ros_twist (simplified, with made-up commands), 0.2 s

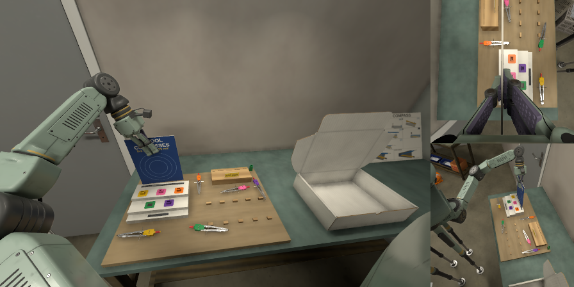R 757 -80 261, -16 -35 -92, -91 42 0, 1. Base. Camera 233 -47 562, 73 -45 -51, -52 -85 0

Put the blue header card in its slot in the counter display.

twist: {linear: {x: 0.004, y: 0.009, z: -0.021}, angular: {x: 0.00, y: 0.00, z: 0.00}}
gripper: {position: 0.000}
cmd_vel: {linear: {x: 0.000, y: 0.000}, angular: {z: 0.00}}
